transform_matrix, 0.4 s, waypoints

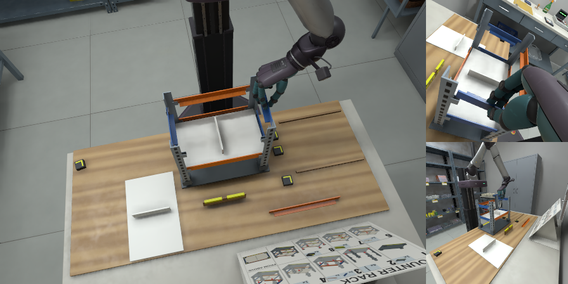R 456 67 271, 17 -9 -98, -13 -99 7, 0, tips 15 39 125, 24 52 125, 6 54 125, -10 42 58, -21 41 52. Base. Camera 930 -140 992, -47 4 -88, 19 98 -5
matrix: 0.977 -0.130 0.167 0.456 -0.115 -0.989 -0.095 0.067 0.178 0.073 -0.981 0.271; gripper: 0.000; thumb: 0.015 0.039 0.125; index: 0.024 0.052 0.125; middle: 0.006 0.054 0.125; ring: -0.010 0.042 0.058; little: -0.021 0.041 0.052
base: 0.000 0.000 0.000

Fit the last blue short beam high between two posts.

matrix: 0.980 -0.101 0.169 0.460 -0.087 -0.992 -0.089 0.064 0.176 0.073 -0.982 0.270; thumb: 0.016 0.046 0.123; index: 0.023 0.048 0.124; middle: 0.006 0.050 0.123
